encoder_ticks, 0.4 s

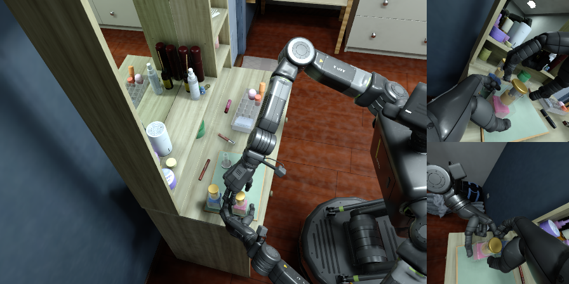R joints 123 21 -115 98 -96 41 -135, 547 20 128, 0 1 -100, 77 64 1, 50, tips 15 15 124, 24 79 125, 6 79 125, -10 41 59, -22 41 54. L joints 53 41 -57 96 -81 23 -147, 550 27 55, -14 -93 -34, -99 15 0, 68, tips 15 -5 125, 24 -88 126, 6 -88 125, -10 -41 60, -22 -40 53. Torso joints 175. Base. Camera 534 505 1154, 8 -56 -82, -100 -2 -9
3453,2288,736,3163,952,2513,509,50,15,15,124,24,79,125,6,79,125,-10,41,59,-22,41,54,2650,2516,1401,3137,1121,2313,380,68,15,-5,125,24,-88,126,6,-88,125,-10,-41,60,-22,-40,53,175,0,0,2048

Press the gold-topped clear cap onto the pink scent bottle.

3502,2318,770,3191,1011,2560,480,52,15,13,124,24,80,125,6,80,125,-10,40,64,-22,40,58,2637,2548,1450,3135,1189,2359,321,71,15,-4,125,23,-90,126,6,-89,125,-10,-40,65,-22,-39,58,175,0,0,2048
